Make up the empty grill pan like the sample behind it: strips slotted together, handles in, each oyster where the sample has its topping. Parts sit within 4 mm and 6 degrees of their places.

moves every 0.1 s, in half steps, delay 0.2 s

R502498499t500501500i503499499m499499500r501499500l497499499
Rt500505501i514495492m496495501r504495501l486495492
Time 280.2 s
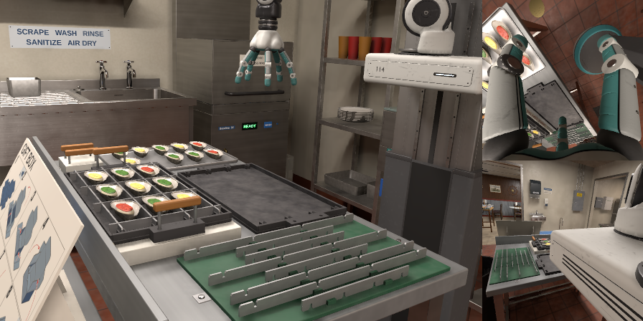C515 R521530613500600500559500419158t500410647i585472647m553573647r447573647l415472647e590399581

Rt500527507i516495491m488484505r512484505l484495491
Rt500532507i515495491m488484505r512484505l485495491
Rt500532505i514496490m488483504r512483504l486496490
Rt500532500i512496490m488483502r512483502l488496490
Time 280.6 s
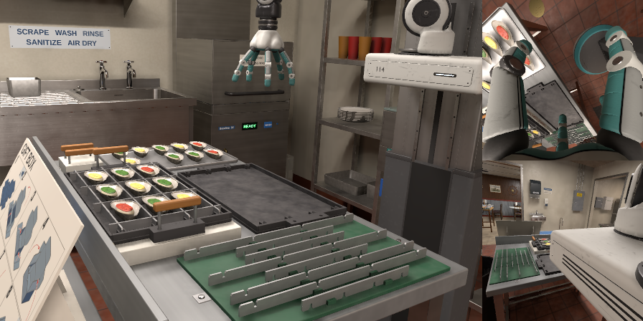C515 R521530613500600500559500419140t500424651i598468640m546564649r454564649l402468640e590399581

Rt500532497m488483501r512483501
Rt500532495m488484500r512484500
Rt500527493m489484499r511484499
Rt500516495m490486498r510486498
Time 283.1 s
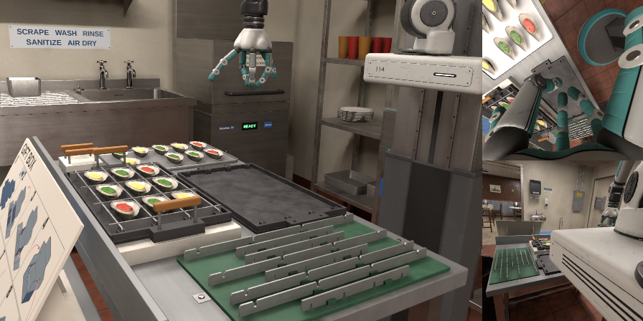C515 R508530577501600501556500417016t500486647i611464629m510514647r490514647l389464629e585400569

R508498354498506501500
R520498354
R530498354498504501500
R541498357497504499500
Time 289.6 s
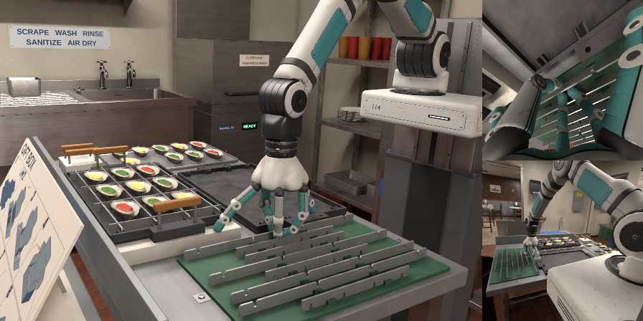C515 R519588454502600497549497413016t500486647i611464629m510514647r490514647l389464629e571457512

Rl499500500
R502502503501498497500l499500499
Rm500499500l499501500
R499500503m500499499l502502501
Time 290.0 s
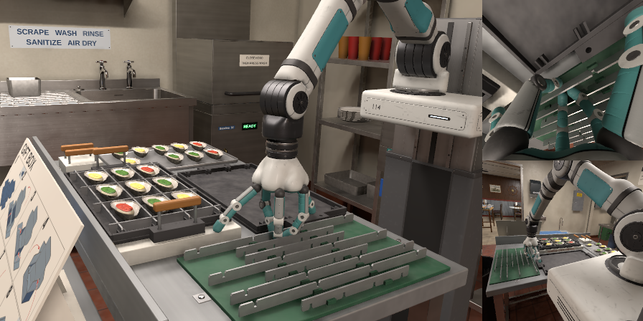C515 R519588454501600497550497413016t500486646i611464629m510513647r490514647l387463628e571458512

Rt500510498m495493499r499501500l504503503
Rm490487491r509488493
Rm490487491r510487491l505502503
Rt500505499m490486489l503501502
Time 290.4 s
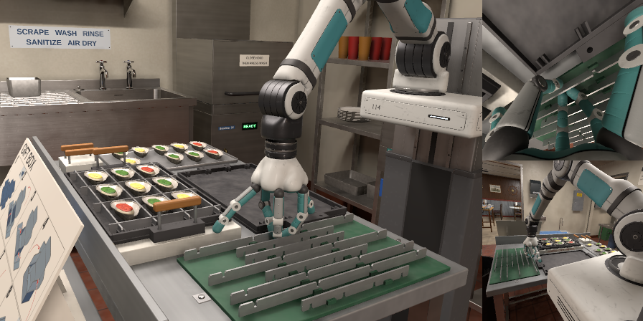C515 R519588454501600497550497413011t500490646i611464629m508510646r490514647l389464629e571458512

Rt500508496m490487489r509489491l502499501
R503502505t500512494m489488489r509489492l499496499
Rt500515490m490488489r510490492l496494497
Rt500518488m491490491l497494496
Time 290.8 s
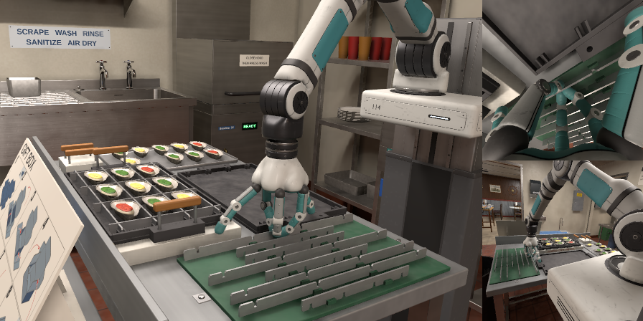C515 R519588454501600497550497414000t500491647i611464629m505505643r493505643l391466631e571458512

Rt500520485l497495496
Rt500522484m492490492l499499499
Rt500523482m490488489l494501495
Rt500524481l494504495
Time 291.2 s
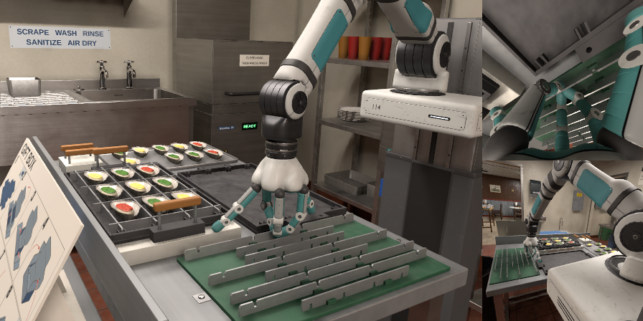C515 R519588454501600497550497414000t500492646i611464629m505506643r494506644l387460628e571458512

Rt500525480r511488489l495506497
Rt500526479l498502498
R501492502l498498497
R501482502t500526480l500496498
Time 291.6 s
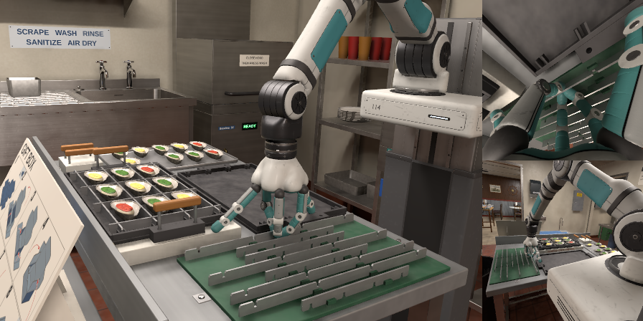C515 R519589454502600497550496414000t500494645i611464629m505506644r494507644l383465626e571458512

R499458503
R500436504
R500422504
R502420503
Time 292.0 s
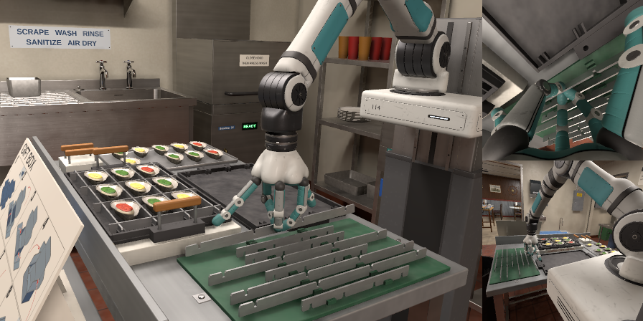C515 R519583454502600497550496414000t500494645i611464629m505507644r494507644l386463628e572456513

R499422503500502500500
R497426507500504500500
R489444521500514500500
R481464538500530500500
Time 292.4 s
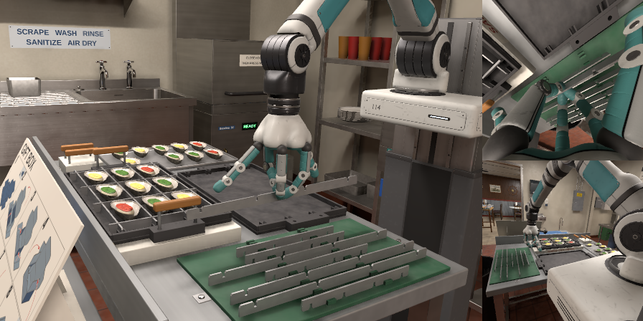C515 R519567455502600497549496413000t500494645i611464629m505507644r494507644l387463628e576447517

R466482563500552500500
R452492586502570499500
R443498606502584499500
R439500613503592501500
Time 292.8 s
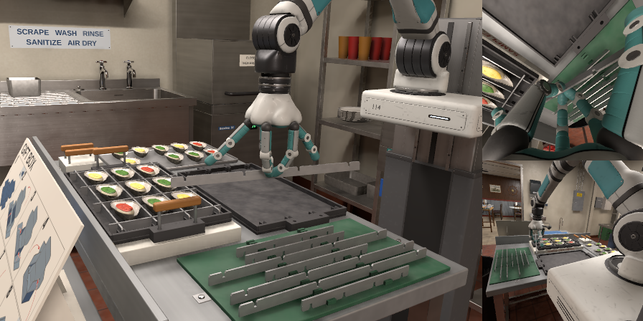C515 R514560465501600497522497402000t500494645i611464629m505507644r494507644l387463628e577442523

R436512617503596501500
R437530614502594499500
R443554609502588499500
R447572596502580499500
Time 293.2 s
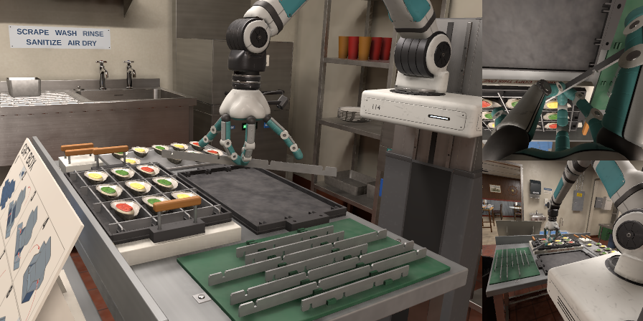C515 R500562489499600498454498411000t500494645i611464629m505507644r494507644l387463628e573440533

R460572572502560499500
R476562548503538501500
R490540525501520502500
R498518508
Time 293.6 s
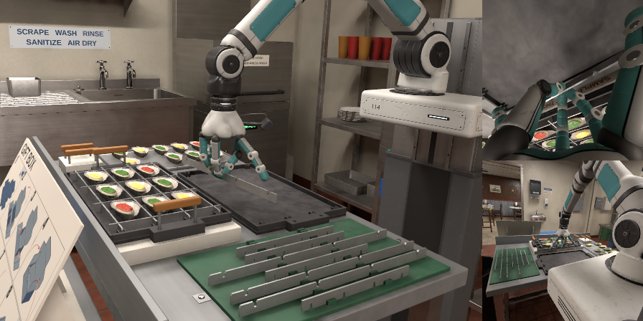C515 R490577508501600499416500446000t500494645i611464629m505507644r494507644l387463628e562447539

R501504502
hold
hold
hold
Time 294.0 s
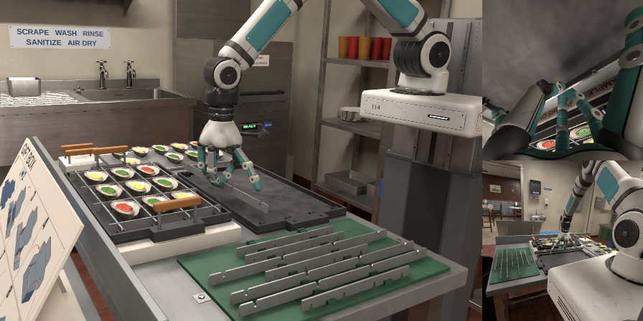C515 R489582510500600500413500451000t500494645i611464629m505507644r494507644l387463628e559450539

hold
hold
R502496499
hold
hold
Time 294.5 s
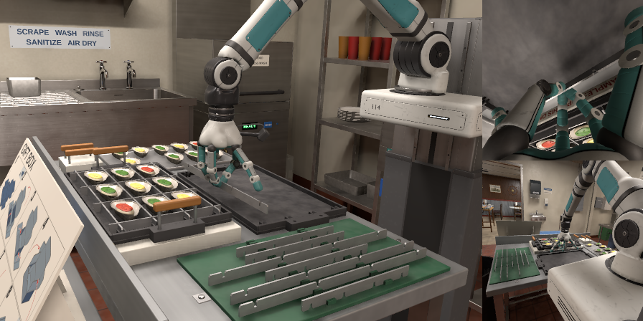C515 R489582510500600500413500451000t500494645i611464629m505507644r494507644l387463628e559450539

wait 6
R502504503503502498500
R502510503505502497500
R501516502506504494500
R502522503506504494500
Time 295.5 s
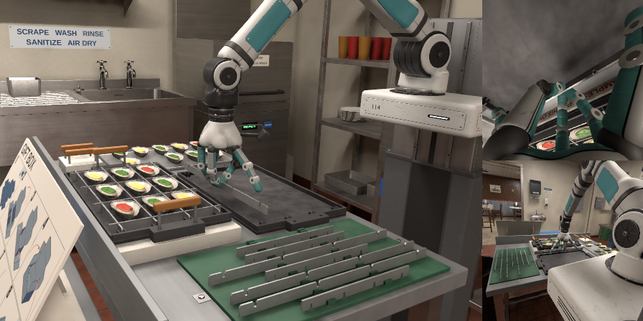C515 R489582509501600501413501451000t500494645i611464629m505507644r494507644l387463628e559450539

R501520502
R503518501
R501510502
R501506502
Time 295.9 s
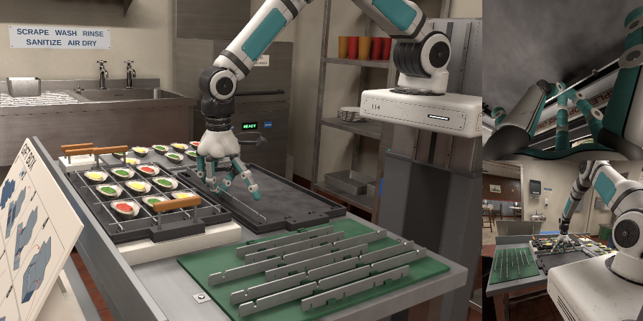C515 R490587510504600504412505453000t500494645i611464629m505507644r494507644l387463628e556455537

hold
hold
Rt500490502m500501498r500501498l495499495
Rt500488500m505507500r495507500
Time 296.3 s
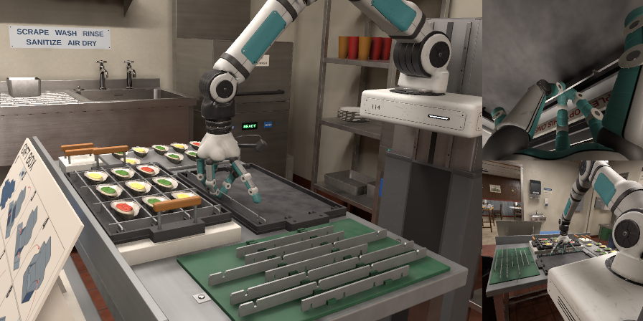C515 R490589510504600504412505453000t500494645i611464629m505507644r494507644l387463628e555456537

hold
Rt500489500m505507501l499500498
Rt500498501m505509503r496507502
Rt500502502m505509505r496507504l502500502
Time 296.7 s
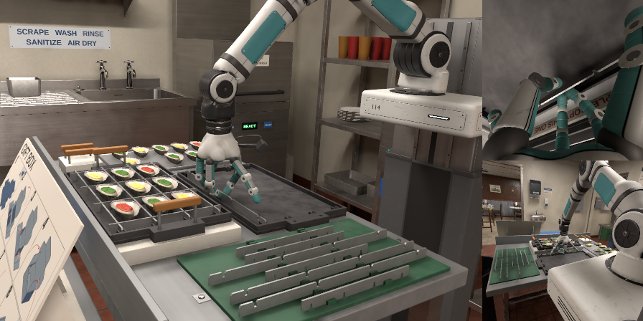C515 R490588510504600504412505453013t500484645i611464629m508510642r491511643l382462624e555456537

Rt500505501m505510506l504501503
Rm503507505r499505504
Rm502506505r500504504
Rm501505504r501502503
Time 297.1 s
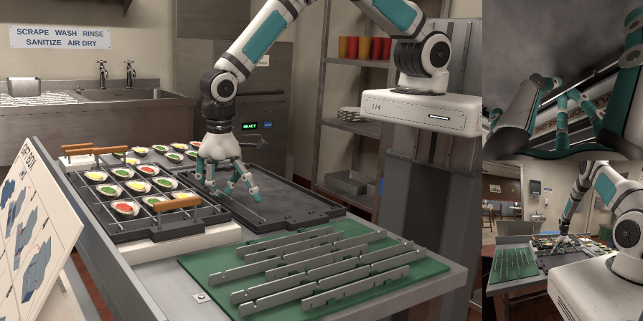C515 R490588510504600504412505453016t500484647i611464629m509512643r490513644l386463628e556455537

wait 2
R500496500
R500486500
R500468500m500500498r500500497
R503458498500502500500r499500498
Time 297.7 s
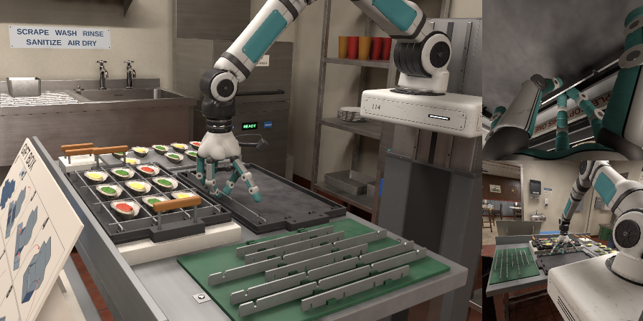C515 R490588510504600504412505453014t500485647i611464629m509512645r491512646l389464630e556455537

R510464486500510500500m499497497r500498497
R520482468500520500500m499499501r500499501
R536492440500536500500m499499502r501499502
R552498416500550500500m499499502r501498502
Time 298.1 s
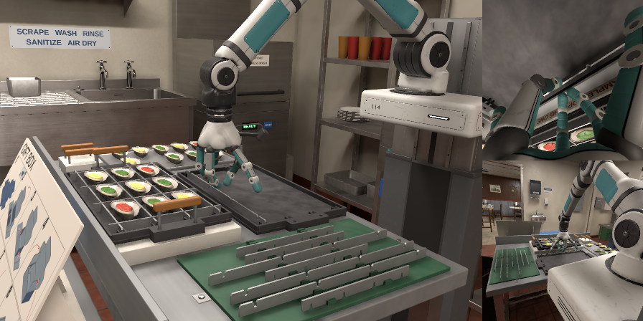C515 R490581508504600504410505456014t500485647i611464629m509512643r491513644l389464630e559451537

R563498397498562501500m500499502r501499502
R569498387498568501500
R570498381498572501500
R570498381498572501500
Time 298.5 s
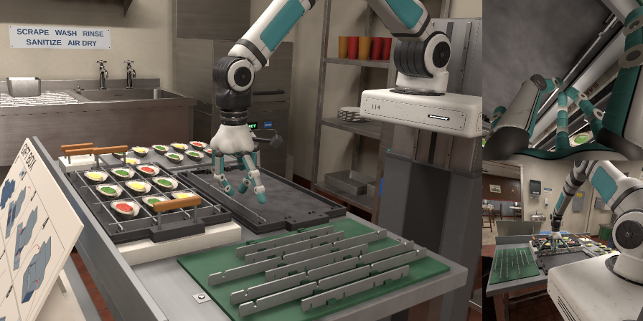C515 R500580491504600502401505490013t500485647i611464629m508512646r491512646l389464630e563451529

R570498381498572504500
R568498382498572504500
R569498387498572501500
R563498393498568501500
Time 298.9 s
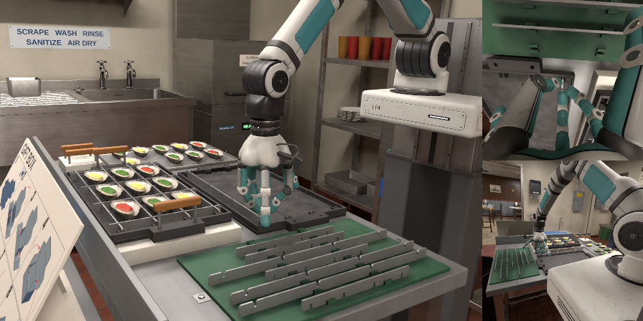C515 R515580464503600500409503542013t500485647i611464629m509511647r492511647l389464630e571452517

R553498411498556501500
R540500435498542501500
R523502462498526501500
R511508484498512501500
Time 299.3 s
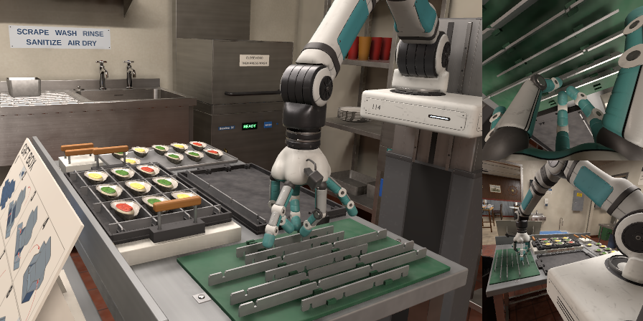C515 R528580440501600499440501580013t500485647i611464629m509511647r492511647l389464630e577457506

hold
R501500502
hold
hold
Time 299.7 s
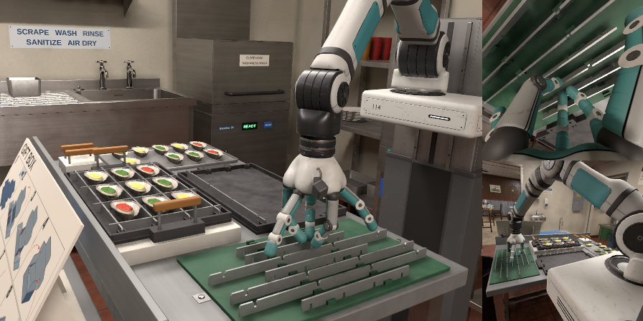C515 R531582434500600499450501587013t500485647i611464629m509511647r492511647l389464630e579460503

hold
hold
R499498506
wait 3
R499502503
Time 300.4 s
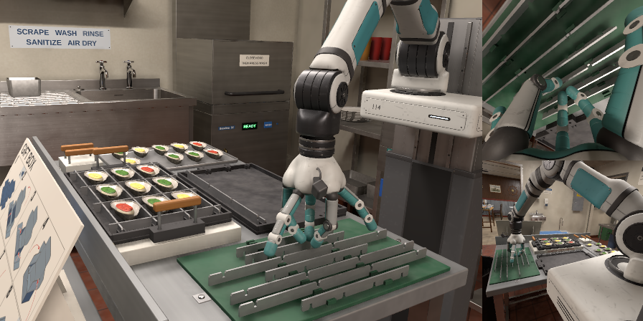C515 R531582435500600499450501587013t500485647i611464629m509511647r492511647l389464630e579460504

R498510504
R499522503
R500530504
R502524503
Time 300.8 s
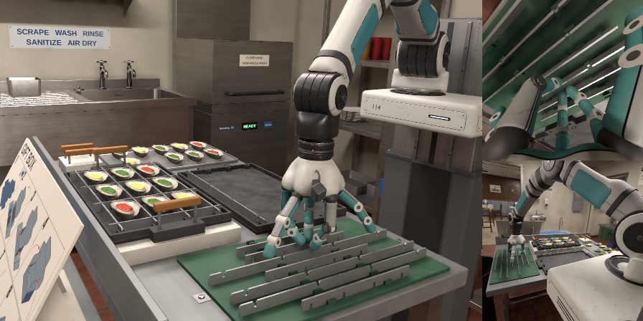C515 R531584435500600499450501587013t500485647i611464629m509511647r492511647l389464630e578460503

R499514503
hold
hold
Rr500501500
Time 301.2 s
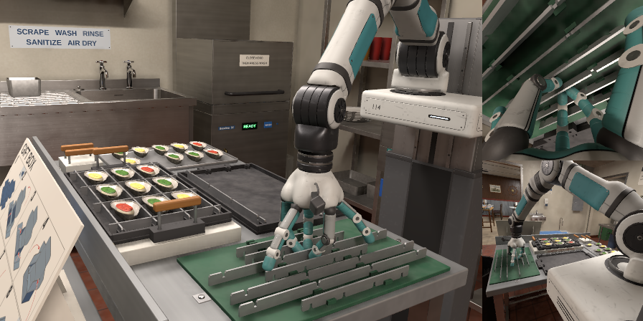C515 R531588435500600499450501587012t500485647i611464629m509511647r492511647l389464630e578463502

Rm499501500r500502500
Rt500510498
Rm489487490r510487490
Rm490486490
Rt500506498m491488491
Rt500510495
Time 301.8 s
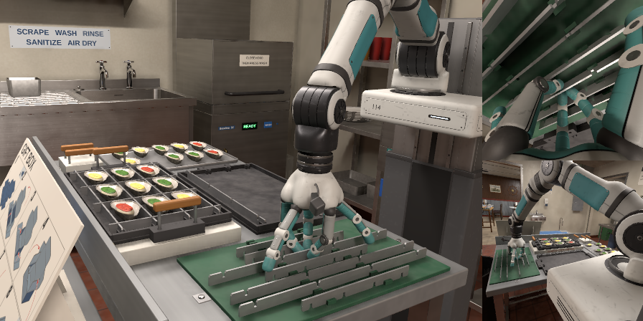C515 R531589435500600499450501587006t500491646i611464629m507510646r493510645l389464630e577464502

Rt500515492
Rt500519488r508493493
Rt500522486
Rt500523484
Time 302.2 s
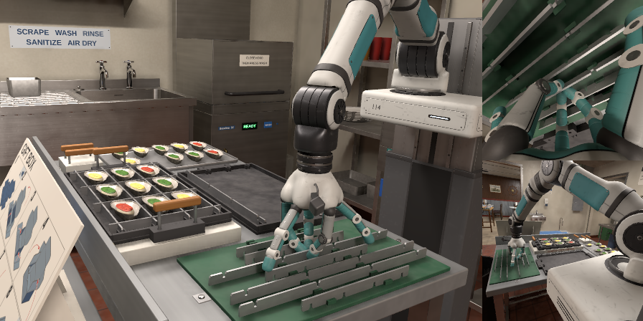C515 R530589435500600498450501587000t500491647i611464629m506505643r494505643l389464630e577464502

Rt500524482
R500498504t500524480r508491492
Rt500524479
Rt500524479m493490492
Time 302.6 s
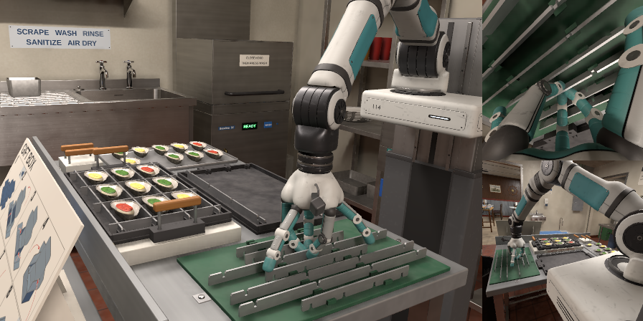C515 R531589434500600498450502587000t500493646i611464629m506507644r494507644l389464630e577464502

R500496504
R500488504t500524480m493489492r507489492
R499478506
R499458506
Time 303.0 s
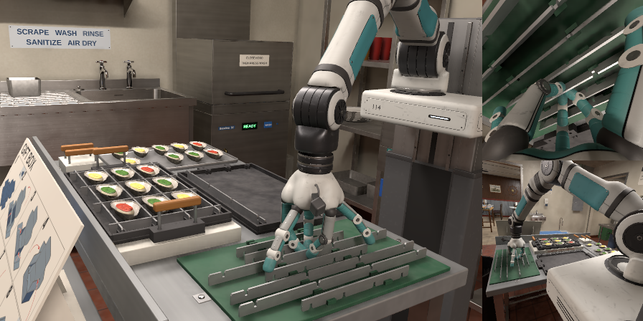C515 R531589434500600498450502587001t500495644i611464629m506508644r494508644l389464630e578464502

R499444506
R497450511500496500500
R492468526502488499500
R483484555502472499500
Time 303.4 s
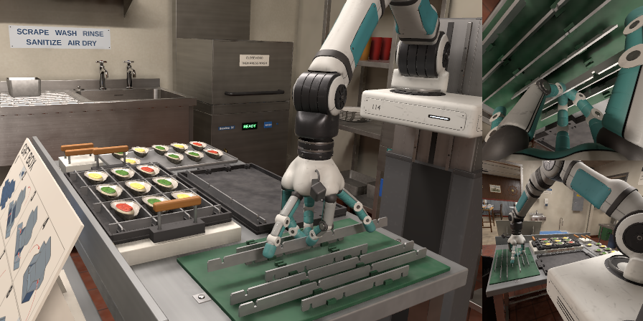C515 R530581435500600498450502587001t500496644i611464629m506509645r494509644l389464630e579459504

R470492584500454500500
R460496614500440500500
R455496632500430500500
R454498639500426500500
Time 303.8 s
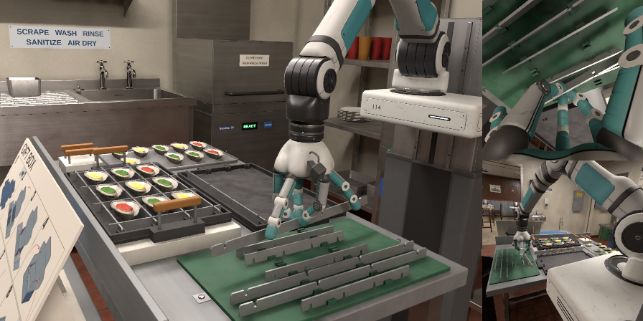C515 R527577446501600499433501574001t500496644i611464629m506509645r494509644l389464630e578453510

R453498640501424502500
R453498640501424502500
R453496640503424501500
R453496637503424501500
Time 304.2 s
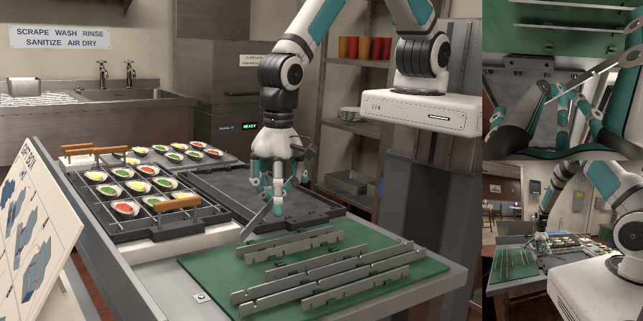C515 R517577475501600499404501529001t500496644i611464629m506509645r494509644l389464630e574445524

R455500632501428502500
R462506613501440502500
R472512588501454502500
R483516553501470502500
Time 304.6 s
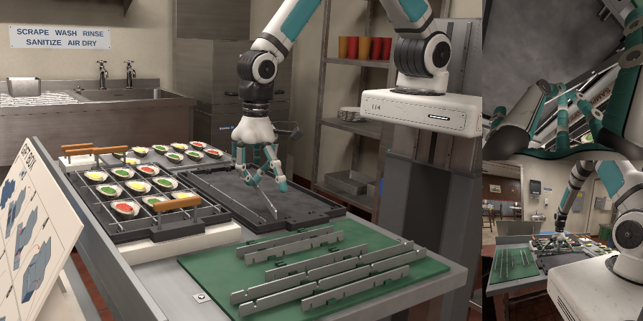C515 R508577505500600500403500474001t500496644i611464629m506509645r494509644l389464630e569440538

R491518524502484499500
R498510508
R501500502501500502500
R503496501
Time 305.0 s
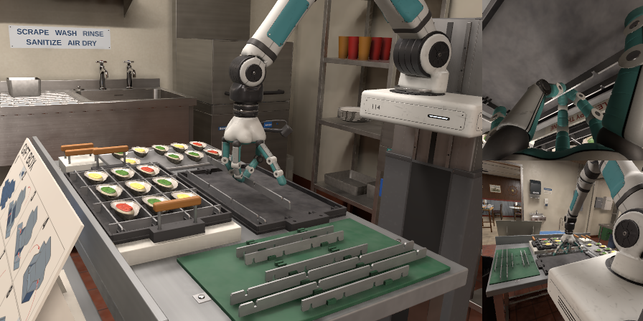C515 R503581518500600500413500451001t500496644i611464629m506509645r494509644l389464630e566442543

hold
hold
hold
R500498500
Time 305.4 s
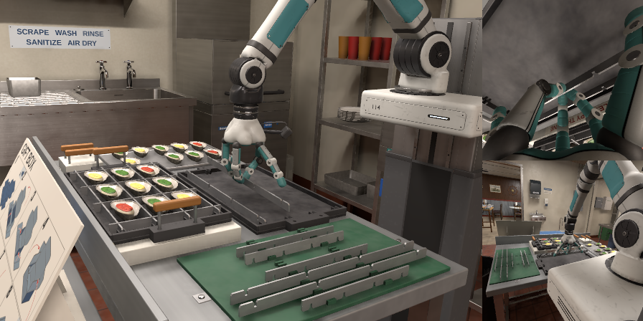C515 R503582518500600500413500451001t500496644i611464629m506509645r494509644l389464630e566442543

R502498499
hold
hold
hold
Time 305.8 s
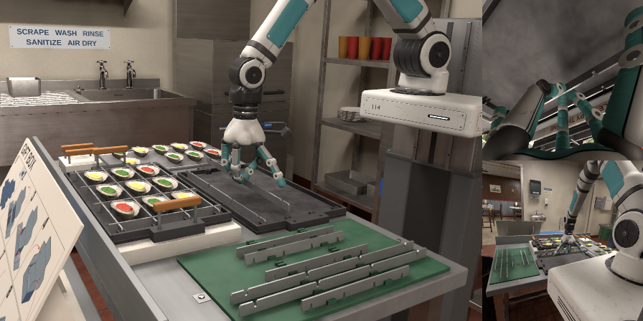C515 R503582517500600500413500451001t500496644i611464629m506509645r494509644l389464630e565442542

R501502502498498504500
R504510502494498509500
R507518503490498511500
R507522503492498510500
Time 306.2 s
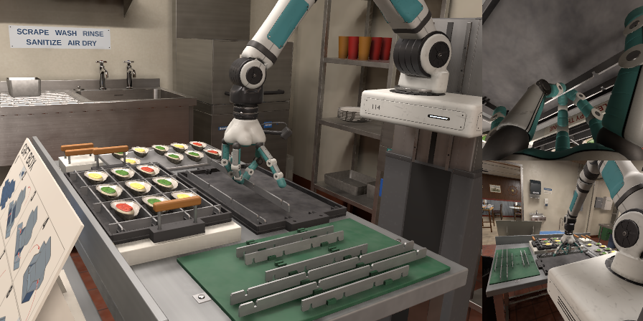C515 R503582517499600500413499451001t500496644i611464629m506509645r494509644l389464630e566442542

R504522502495500508500
R504518502
R501512502
R501506502
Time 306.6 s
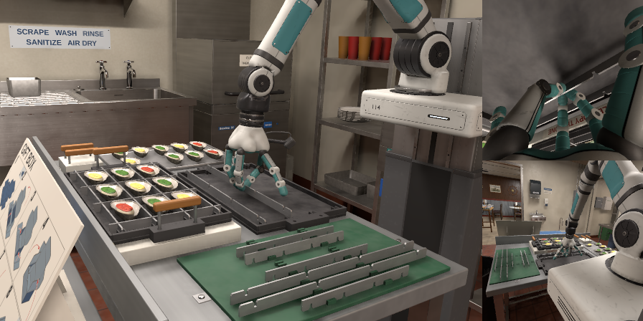C515 R504587517492600495414490450001t500496644i611464629m506509645r494509644l389464630e565442543

R501502502
hold
hold
Rt500490503m502503499r498502499
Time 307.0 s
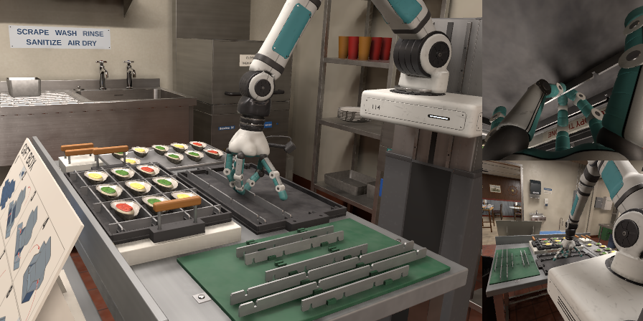C515 R504589517491599494414490450001t500496643i611464629m506509645r494509644l389464630e564443543

Rt500483504m505507500r495507500
Rt500485502
Rt500482504r495507500
Rt500483505m501501500r498503500
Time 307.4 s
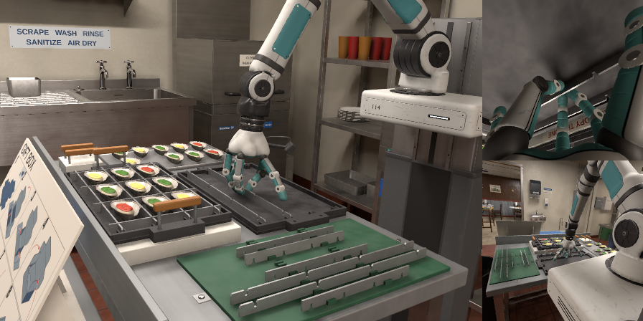C515 R504589517491599494414490450011t500489645i611464629m508512644r492512644l389464630e564443542

Rt500487507r500501500
Rt500494506m499499500r501499500
Rt500506503m499499500
Rt500510501
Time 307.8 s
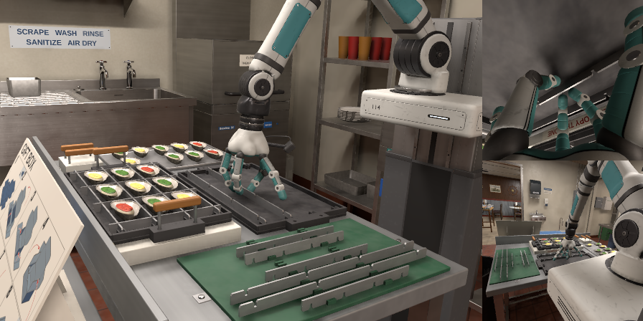C515 R504588517491599494414490450022t500481646i611464629m510515644r489516644l389464630e564443543

Rt500512499
Rt500511497
Rt500508495
Rt500496498r500499501
